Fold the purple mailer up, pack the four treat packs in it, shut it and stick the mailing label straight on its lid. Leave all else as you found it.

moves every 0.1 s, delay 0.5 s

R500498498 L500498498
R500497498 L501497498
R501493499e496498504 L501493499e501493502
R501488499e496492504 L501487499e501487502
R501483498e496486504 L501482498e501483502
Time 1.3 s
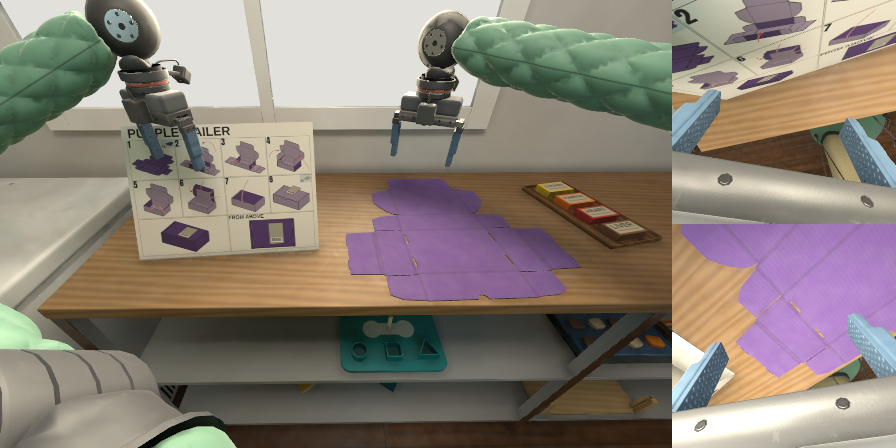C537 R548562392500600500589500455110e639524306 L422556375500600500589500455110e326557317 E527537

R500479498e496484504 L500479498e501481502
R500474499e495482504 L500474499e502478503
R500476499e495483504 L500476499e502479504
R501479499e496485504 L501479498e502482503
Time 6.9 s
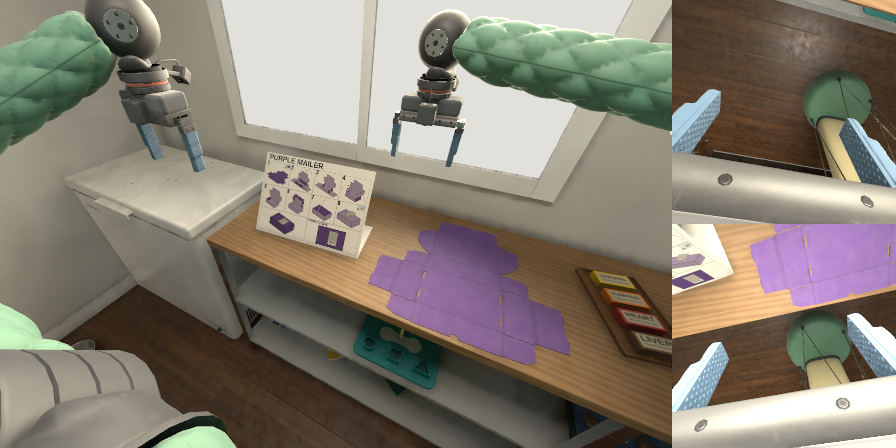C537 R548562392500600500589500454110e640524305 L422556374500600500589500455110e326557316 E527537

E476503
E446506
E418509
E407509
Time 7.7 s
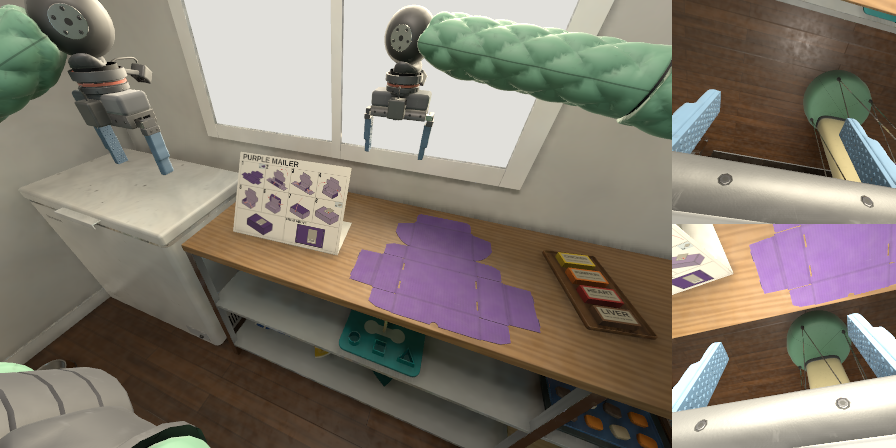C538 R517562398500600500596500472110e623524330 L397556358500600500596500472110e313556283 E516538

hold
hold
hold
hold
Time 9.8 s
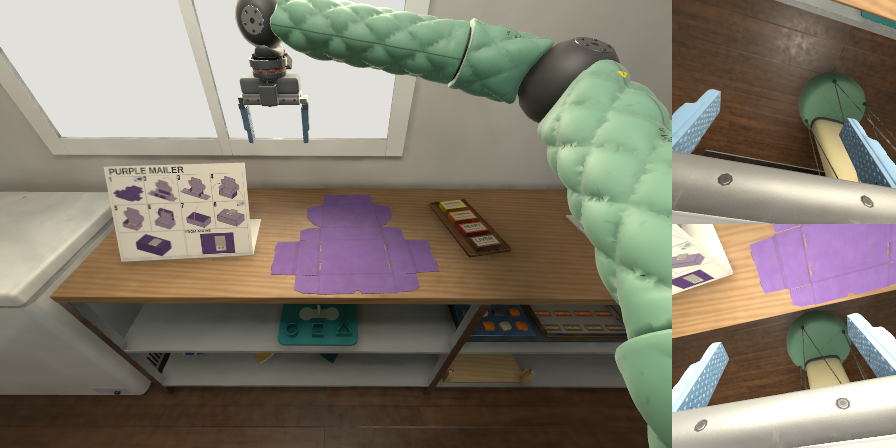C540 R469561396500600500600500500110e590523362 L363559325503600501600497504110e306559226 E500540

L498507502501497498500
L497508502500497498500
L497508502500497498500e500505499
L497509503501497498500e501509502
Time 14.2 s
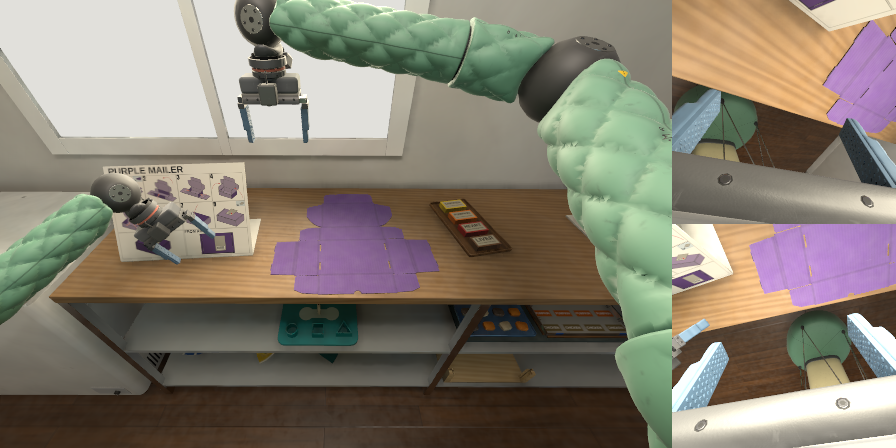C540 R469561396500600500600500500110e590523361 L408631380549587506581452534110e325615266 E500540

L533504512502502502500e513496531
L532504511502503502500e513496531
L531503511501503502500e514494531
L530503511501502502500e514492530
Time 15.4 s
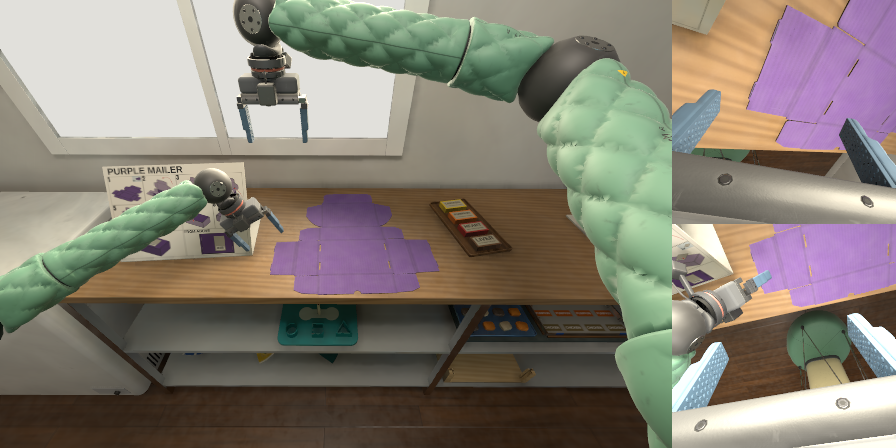C540 R468561395500600500600500500110e589523361 L449640397543590505588457521110e338607303 E500540

L515501506503502504500e513485521
L514501507503502505500e513482522
L513502507503502505500e513483521
L511501507503501505500e513483520
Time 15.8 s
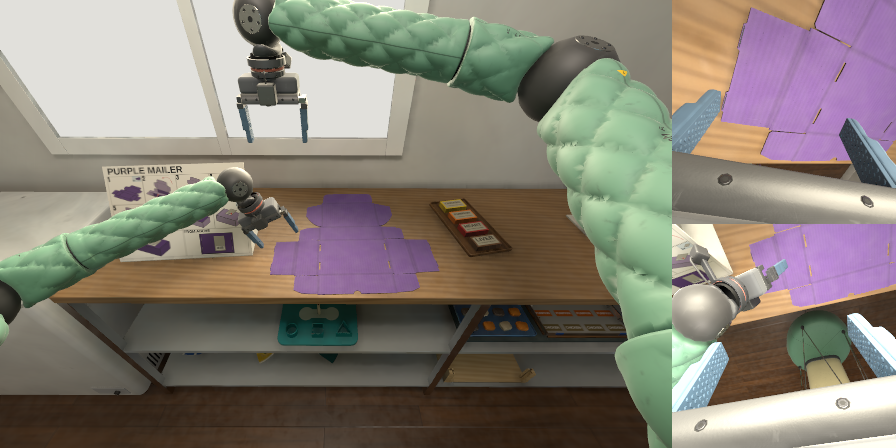C540 R468561395500600500600500500110e589523361 L459642401538592506591462516110e343600313 E500540

L509501506503501505500e513482519
L507501506502502505500e512483517
L506500506502502505500e512484516
L505500507503501505500e511482515
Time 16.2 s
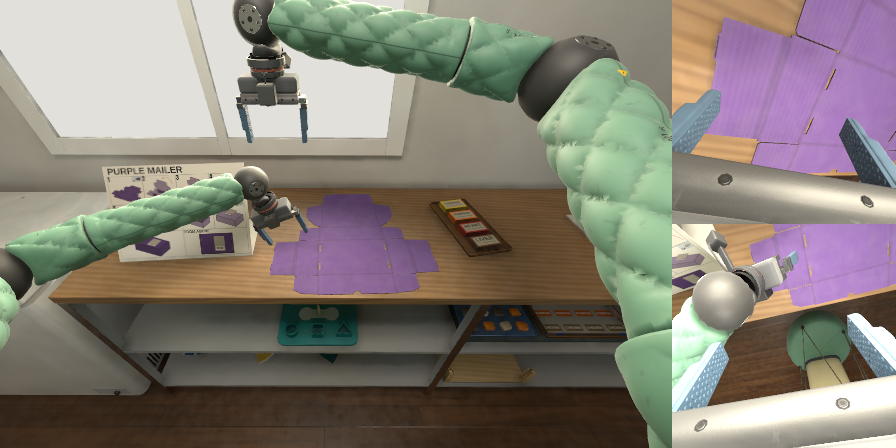C540 R468561395501600500600499500110e589523360 L465643405531595509594468512110e347592322 E500540

L504500507503501505500e511484514
L502499507503501504500e511484513
L501499506503501504500e510483512
L500499506503501505500e511484512
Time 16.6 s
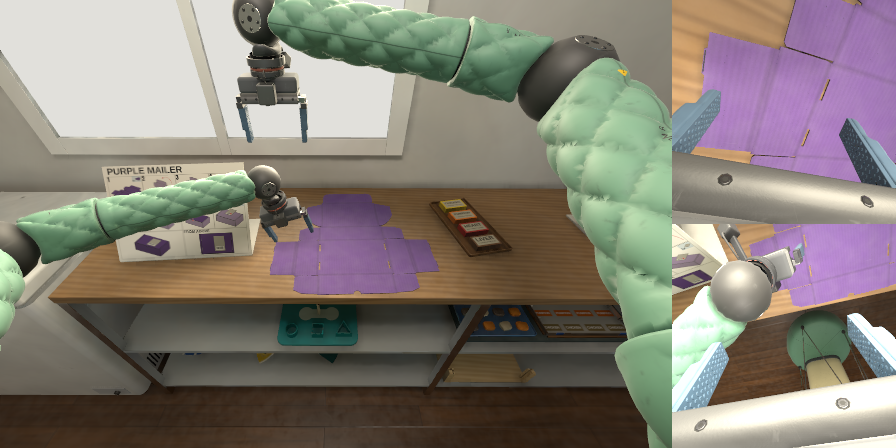C540 R468561395500600500600500500110e589523360 L468644408525596512596474509110e350583328 E500540

L499499506502501505500e511488511
L498498506502500504500e510486510
L497498506503500504500e509486509
L497498506503501504500e510488509
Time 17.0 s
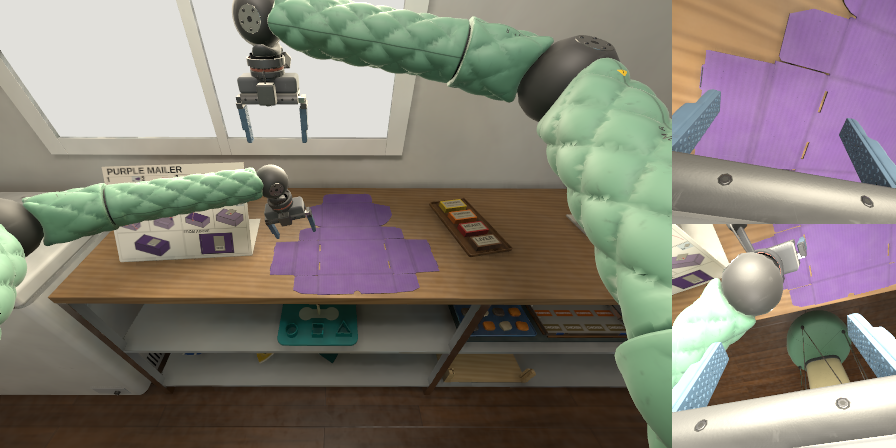C540 R468561395500600500600500500110e588523360 L469645411518597516598481506110e354575333 E500540

L497498506502501504500e509490508
L497497506502500504500e509488508
L497497505502500503500e510489508
L496497504502500503500e509490507
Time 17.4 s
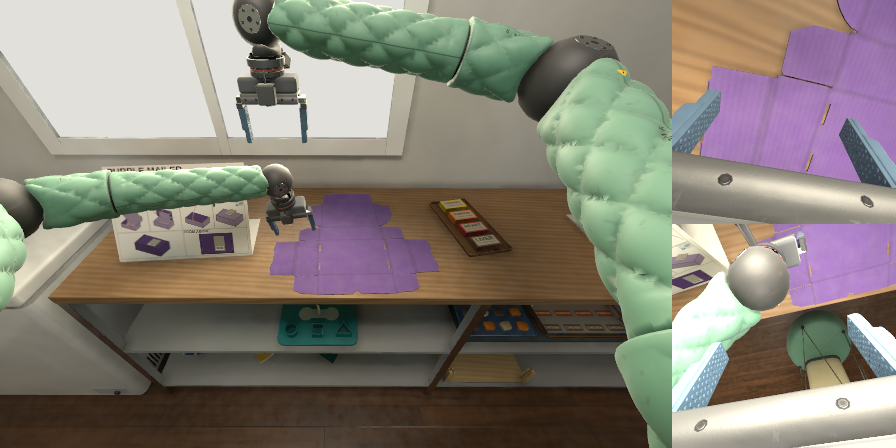C540 R468561395500600500600500500110e588523360 L468645414512597519599487505110e356567337 E500540

L496497504502500503500e508493506
L496498503502500503500e508496506
L497496504502500502500e508494506
L497498503501500502500e507497506
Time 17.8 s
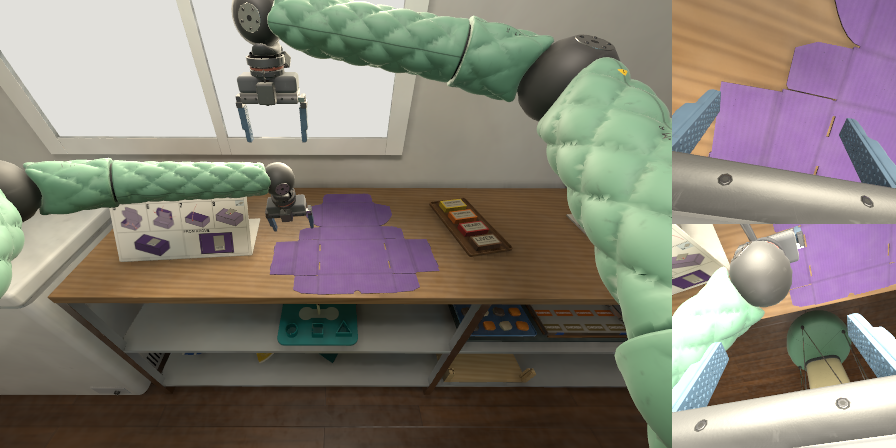C540 R468561395500600500600500500110e588523360 L466645418506597523600493503110e359558340 E500540

L497496503501500502500e507497505
L498498501501500502500e507497505
Re495504502 L499497501e507498505
L499498501501500501500e506501504
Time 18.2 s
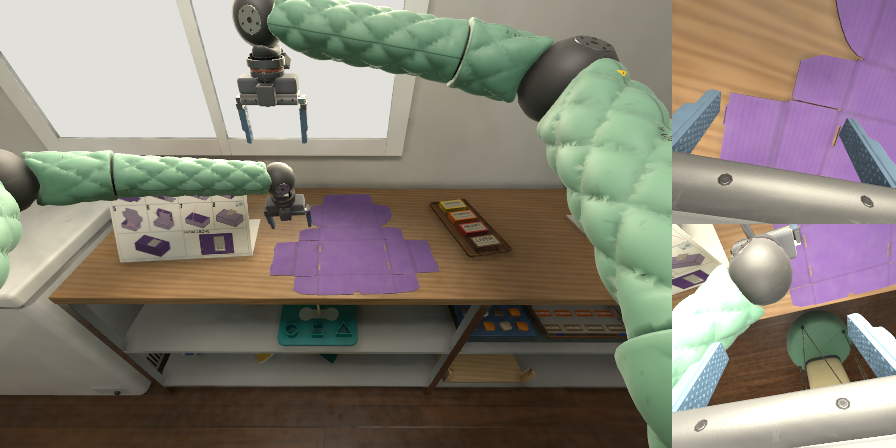C540 R468561395500600500600500500110e588522360 L464645420503597525600496503110e360554341 E500540

L499498501e506500504
L499497500e504502503
L500497500500500501500
hold
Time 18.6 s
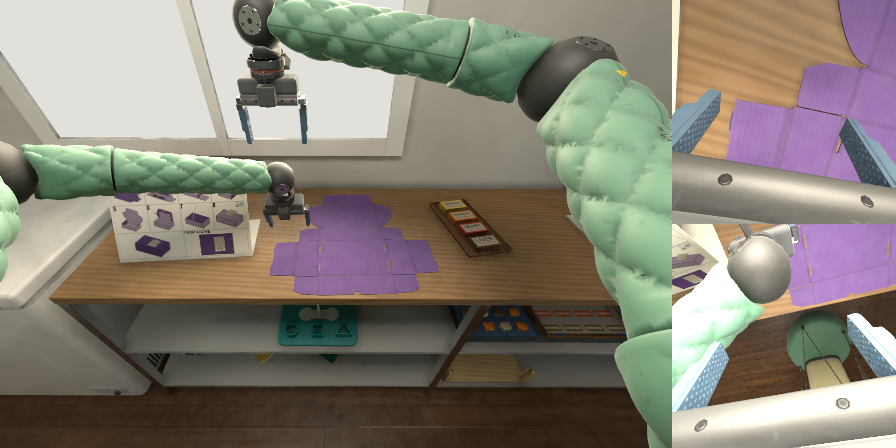C540 R468562395500600500600500500110e588523360 L463645421500596527600499503110e361551342 E500540

hold
L501498499
hold
hold
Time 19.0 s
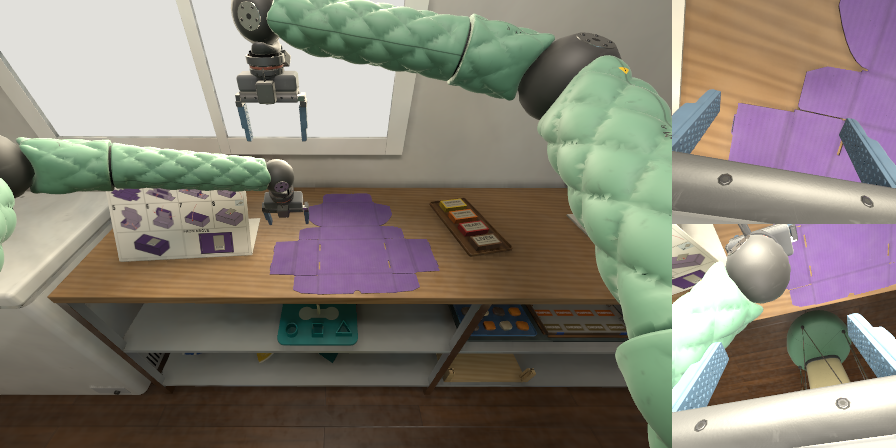C540 R468561395500600500600500500110e588522360 L462644422499596527600500503110e362549342 E500540

hold
L501497498
L502497497
L502497498
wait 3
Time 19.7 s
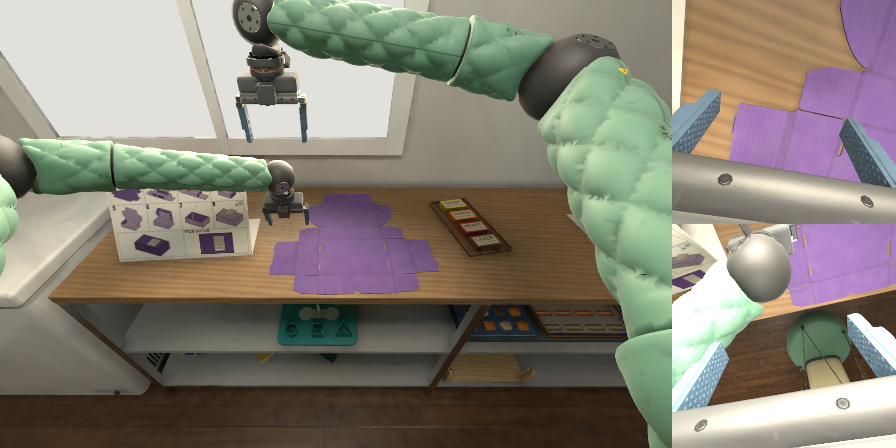C540 R468561395500600500600500500110e588522360 L462644422499596527600500503110e362549342 E500540

R518514504502508501460 L501499499501500500460
R535530509503516501460 L501498499501500500460
R542536511504518502460 L502498499500500500460
R541536512504518502460 L502498499500500500460
R540536511504518501460e532521493 L500499498500500500460
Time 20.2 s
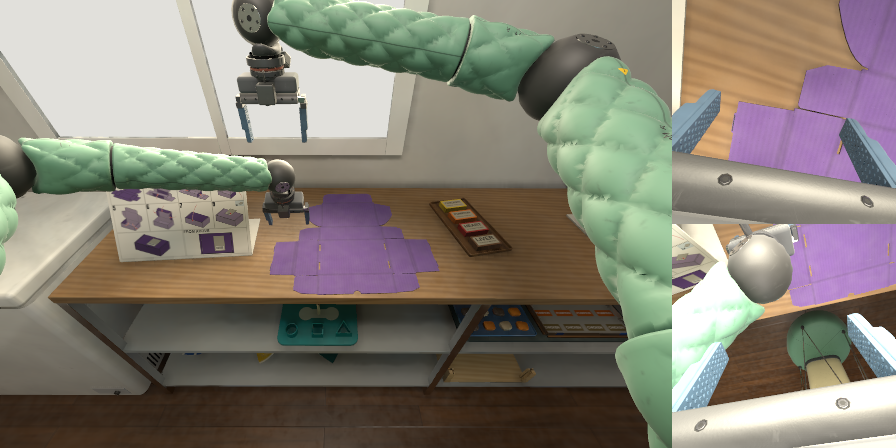C540 R468561395500600500600500500110e588522360 L462643422499596527600500503110e362549342 E500540

R539535511504518501460e530519492 L499499498500500500460
R538534511504518501460e528522492 L500498498500500500460
R540536511504519501476e528523491 L501498499500500500473
R541536511504519502500e527523490
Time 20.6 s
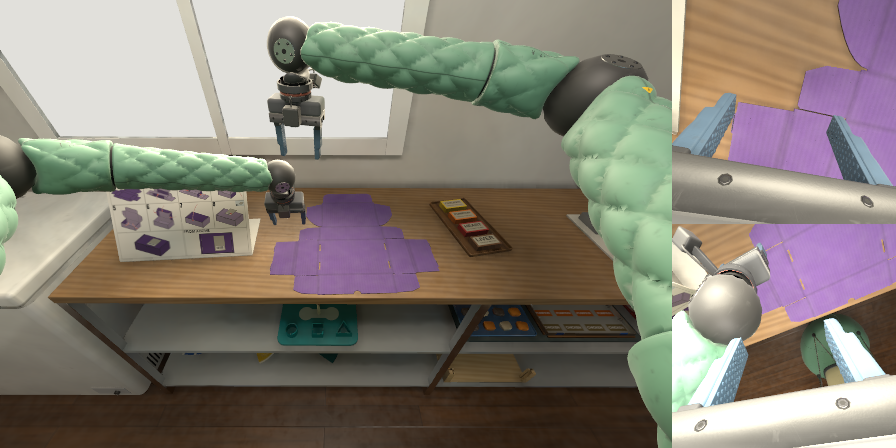C540 R482574399499600505598502478070e600528358 L462643422499596528600500503074e362549342 E500540

R541535511504518502500e526521489
R541536512504518501500
R539534511504518501500
R541536511504519501500
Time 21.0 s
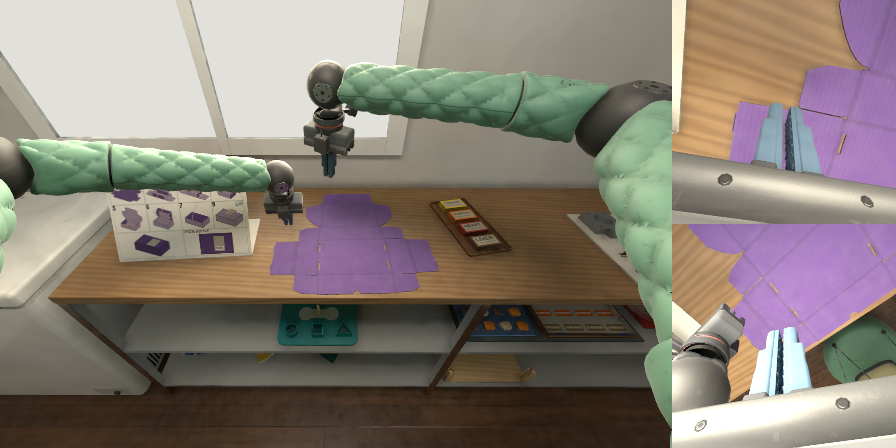C540 R499590405500599511588506452000e615536354 L462643421499596528600500503000e361549341 E500540

R540535511504518502500e519522489
R540536511504518502500e518521489
R539534511504518501500e515520490 Le505505504
R541536512504519501500e515522489
